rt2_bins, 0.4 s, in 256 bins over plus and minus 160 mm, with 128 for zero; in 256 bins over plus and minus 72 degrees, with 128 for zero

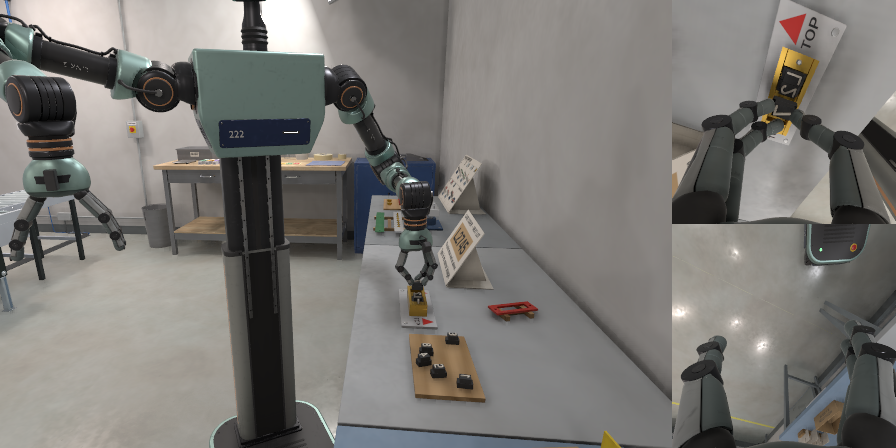R 383 -403 319, 0 0 -100, 0 100 0, 126, tips 0 -75 146, 12 74 147, -12 74 147. L 279 355 86, 1 6 -100, -23 -97 -6, 10, tips 0 15 145, 12 -18 147, -12 -7 144. Base. Camera 1158 -240 534, -89 37 -27, 38 92 -1

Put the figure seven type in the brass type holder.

0 128 128 128 128 128 128 0 128 128 128 128 128 128 128 128 128 127 129 125 128 127 128 254 128 128 128 128 128 128 128 128 128 128 128 128
